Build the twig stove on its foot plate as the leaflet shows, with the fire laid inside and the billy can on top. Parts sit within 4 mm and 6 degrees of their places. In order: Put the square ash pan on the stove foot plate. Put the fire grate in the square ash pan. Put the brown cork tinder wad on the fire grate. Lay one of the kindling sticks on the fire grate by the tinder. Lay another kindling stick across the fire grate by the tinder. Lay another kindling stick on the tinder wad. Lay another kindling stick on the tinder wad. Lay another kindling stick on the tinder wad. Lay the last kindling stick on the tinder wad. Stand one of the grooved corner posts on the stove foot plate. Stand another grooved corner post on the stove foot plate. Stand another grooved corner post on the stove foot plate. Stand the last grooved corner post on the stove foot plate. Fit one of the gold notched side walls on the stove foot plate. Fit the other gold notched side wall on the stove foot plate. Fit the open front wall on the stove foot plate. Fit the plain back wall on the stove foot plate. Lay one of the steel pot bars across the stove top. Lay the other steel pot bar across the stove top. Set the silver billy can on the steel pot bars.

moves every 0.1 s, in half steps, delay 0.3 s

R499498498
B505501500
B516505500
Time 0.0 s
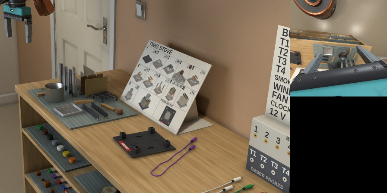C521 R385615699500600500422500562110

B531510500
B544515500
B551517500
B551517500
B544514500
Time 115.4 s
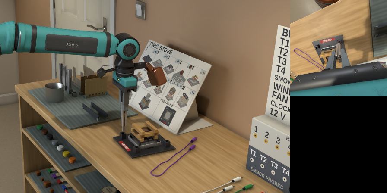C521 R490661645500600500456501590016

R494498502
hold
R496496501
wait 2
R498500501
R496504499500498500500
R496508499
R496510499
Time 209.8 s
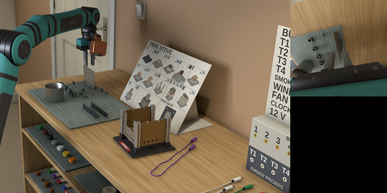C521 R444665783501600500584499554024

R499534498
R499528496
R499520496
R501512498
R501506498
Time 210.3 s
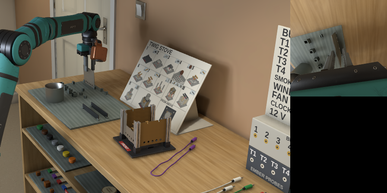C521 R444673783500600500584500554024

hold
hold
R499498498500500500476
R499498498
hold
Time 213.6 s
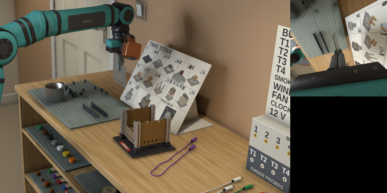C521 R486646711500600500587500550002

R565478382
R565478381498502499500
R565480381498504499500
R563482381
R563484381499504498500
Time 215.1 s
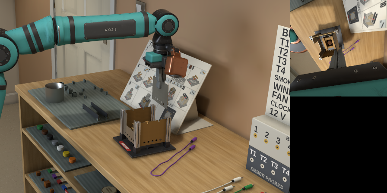C521 R523641645500600500589500545002

hold
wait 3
R496496501
R494496502
hold
hold
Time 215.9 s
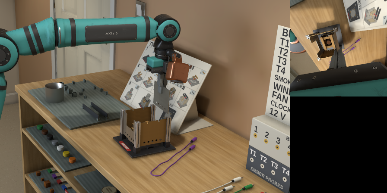C521 R524643645500600500590500545002

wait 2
R498500501
R498506501
R498508501
R498508501
R496508499
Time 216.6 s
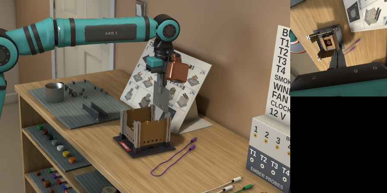C521 R523644645500600500589500545002

R496510499
R496510499
R498510501
R498508501
hold
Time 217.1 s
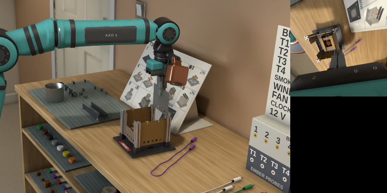C521 R523647645500600500589500545002

hold
hold
R498508499
R498522499
R498542499
R498554499
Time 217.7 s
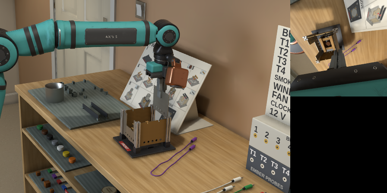C521 R523648645500600500589500545002

R498562499499500498500
R496564499
R496558499
R496550501
R498538501
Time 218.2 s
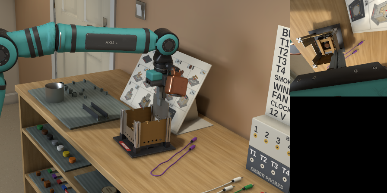C521 R523658645500600500589500545002

R498526501
R498518499
R498510499
R498504499
hold
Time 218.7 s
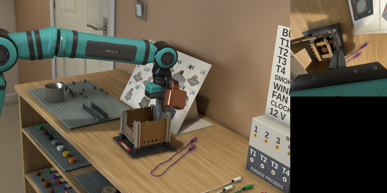C521 R523668645500600500589500545002

hold
R498498501500500500515
hold
hold
hold
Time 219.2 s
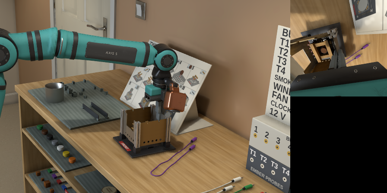C521 R523670645500600500590500545005

R496490499500500500503
R496478499
R496464499
R498450501
R491448507
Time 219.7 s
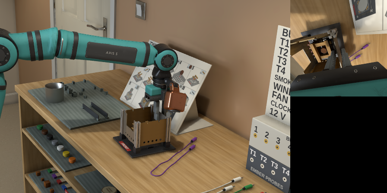C521 R523669645500600500590500545020

R481454515
R463466533
R444478553500498500500
R425488573500496500500
R411496585500496500500
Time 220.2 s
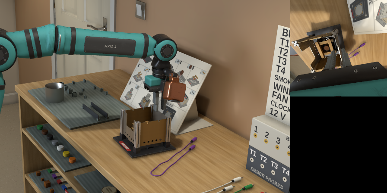C521 R522660646500600500590500545020

R405504591500494500500
R401512594
R401516594502494499500
R401520594
R401522594501494502500
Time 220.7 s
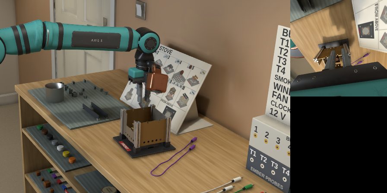C521 R506659662500600500588500547020

R403526593
R403530593501494502500
R403532591
R406536588502494499500
R411540585
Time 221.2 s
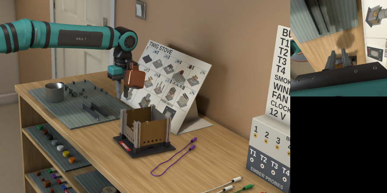C521 R485664682500600499587500550020

R423542575502496499500
R437542559
R457540541501498502500
R475534521501498502500
R488526510
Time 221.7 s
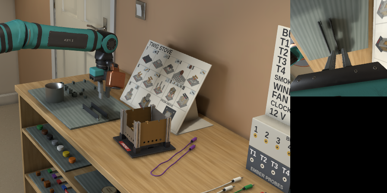C521 R467673699501600500585499553020

hold
hold
hold
hold
hold
